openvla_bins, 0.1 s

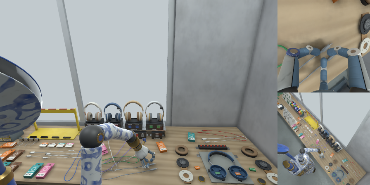R 71 465 964, 50 80 35, 57 0 -82, 21, tips 0 -19 133, 15 9 133, -16 9 132. Base. Camera 784, -4 -94 -33

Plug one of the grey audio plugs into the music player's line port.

130 132 129 128 128 128 38 128 128 128 128 128 128 128 128 128 128 128 128
